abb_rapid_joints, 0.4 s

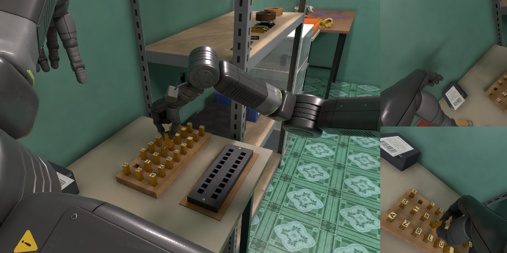R joints 72 15 -45 88 34 -92 34, 617 -54 891, 1 0 -100, 98 22 1, 1, tips 15 35 124, 16 58 125, 7 44 65, -9 41 57, -21 41 52. L joints 115 27 -66 72 68 -98 40, 620 162 1133, 0 0 -100, -100 0 0, 96, tips 15 12 123, 21 -106 124, 4 -106 125, -13 -107 122, -28 -104 102. Torso joints 192. Base. Camera 139 345 1283, 60 -61 -51, -73 -68 -5
T_ROB_R: MoveAbsJ [72.2,14.8,-45.5,88.4,34.4,-92.3,34.0], vmax, fine, tool0;
T_ROB_R: g_MoveTo 1.0;
T_ROB_R: Set_thumb [15.2,35.2,124.0];
T_ROB_R: Set_index [15.8,58.2,125.3];
T_ROB_R: Set_middle [6.6,44.1,64.7];
T_ROB_R: Set_ring [-9.4,40.9,57.3];
T_ROB_R: Set_little [-21.3,40.8,52.1];
T_ROB_L: MoveAbsJ [115.1,26.9,-65.7,72.2,68.0,-97.7,39.9], vmax, fine, tool0;
T_ROB_L: g_MoveTo 96.0;
T_ROB_L: Set_thumb [15.1,12.0,123.1];
T_ROB_L: Set_index [21.1,-105.7,124.2];
T_ROB_L: Set_middle [4.0,-106.2,125.3];
T_ROB_L: Set_ring [-12.5,-106.9,121.5];
T_ROB_L: Set_little [-28.1,-104.4,102.2];
Set_torso [191.8];
Set_base [0.0,0.0,0.0];

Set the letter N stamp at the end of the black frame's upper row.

T_ROB_R: MoveAbsJ [65.3,29.2,-39.8,107.1,40.8,-97.0,35.1], vmax, fine, tool0;
T_ROB_R: g_MoveTo 0.0;
T_ROB_R: Set_thumb [16.2,44.9,120.8];
T_ROB_R: Set_index [17.7,47.9,121.8];
T_ROB_R: Set_middle [6.6,45.2,62.9];
T_ROB_R: Set_ring [-10.4,41.8,56.4];
T_ROB_R: Set_little [-21.2,41.3,51.5];
T_ROB_L: MoveAbsJ [115.4,26.8,-65.7,72.0,68.0,-97.8,39.8], vmax, fine, tool0;
Set_torso [190.7];
